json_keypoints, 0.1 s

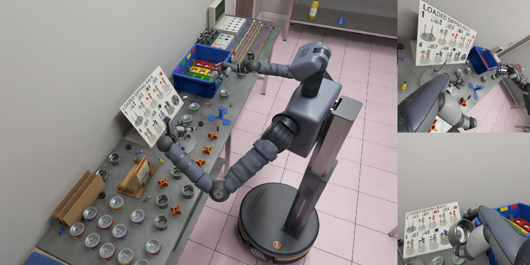R 615 -127 265, 40 76 -52, 91 -24 35, 56, tips 14 9 124, 24 80 126, 7 81 125, -10 43 56, -22 41 51. L 500 277 259, -33 -89 -30, -91 21 37, 80, tips 15 1 124, 23 -95 125, 6 -94 125, -10 -40 66, -21 -39 60. Base. Camera -169 1026 1305, 42 -52 -74, -80 -60 -4
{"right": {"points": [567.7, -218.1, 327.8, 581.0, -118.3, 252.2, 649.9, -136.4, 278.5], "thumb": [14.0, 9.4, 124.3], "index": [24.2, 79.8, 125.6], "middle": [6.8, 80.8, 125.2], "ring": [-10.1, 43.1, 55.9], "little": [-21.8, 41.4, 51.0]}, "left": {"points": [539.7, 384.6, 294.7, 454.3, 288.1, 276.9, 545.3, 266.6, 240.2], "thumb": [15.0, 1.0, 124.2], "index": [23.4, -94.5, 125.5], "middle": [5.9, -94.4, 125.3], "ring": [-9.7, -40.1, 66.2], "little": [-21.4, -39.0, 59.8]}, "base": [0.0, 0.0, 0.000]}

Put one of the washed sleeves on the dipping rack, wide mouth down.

{"right": {"points": [558.9, -177.8, 330.1, 580.4, -70.5, 271.9, 634.9, -86.2, 295.5], "thumb": [17.3, 42.8, 117.6], "index": [22.6, 64.5, 123.3], "middle": [6.3, 62.8, 120.8], "ring": [-10.2, 43.3, 55.7], "little": [-21.3, 41.0, 51.3]}, "left": {"points": [550.9, 370.8, 284.8, 467.9, 270.8, 287.3, 555.9, 246.8, 246.2], "thumb": [15.2, 0.3, 124.0], "index": [23.8, -94.4, 125.4], "middle": [5.9, -94.2, 125.3], "ring": [-9.7, -40.1, 66.0], "little": [-21.3, -39.0, 59.7]}, "base": [-0.1, 0.0, 0.000]}
